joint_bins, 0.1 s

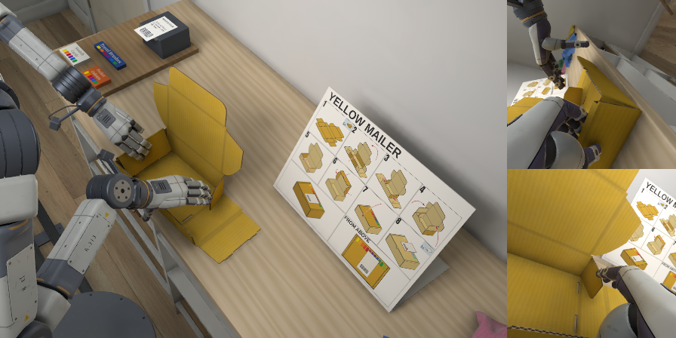R joints -25 18 -29 126 -26 -58 52, 352 -123 934, 17 11 -98, 98 -16 15, 96, tips 13 -27 116, 23 121 117, 4 125 121, -14 122 116, -32 112 97. L joints 35 56 -90 113 15 -11 -11, 371 102 915, 49 -16 -86, 7 99 -15, 16, tips 15 -44 123, 24 -78 128, 4 -74 128, -13 -74 121, -18 -32 72. Torso joints 900. Base. Camera 72 -798 1907, 38 51 -77, 80 -60 0

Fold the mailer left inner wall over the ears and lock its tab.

139 133 129 130 149 117 116 255 128 128 128 128 128 128 128 128 128 128 128 128 128 128 128 128 128 128 128 128 128 128 4 128 128 128 128 128 128 128 128 128 128 128 128 128 128 128 128 128 128 128
